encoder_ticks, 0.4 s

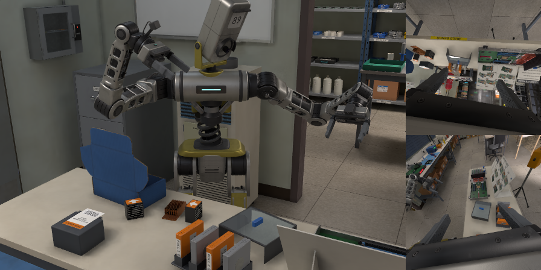R joints 85 29 -24 92 -84 98 -7, 461 -99 530, 28 78 -56, 94 -33 1, 110. L joints -33 50 69 110 104 -89 130, 313 474 263, 64 -44 -62, 62 78 9, 110. Torso joints 457. Base. Camera 1826 11 791, -95 -3 -32, -2 100 -1
3020,2375,1778,3092,1088,3168,1973,110,1667,2616,2834,3303,3232,1034,3532,110,457,0,0,2048

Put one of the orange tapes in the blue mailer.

3020,2375,1778,3092,1088,3168,1974,110,1667,2614,2834,3304,3232,1034,3532,110,457,-21,3,1884
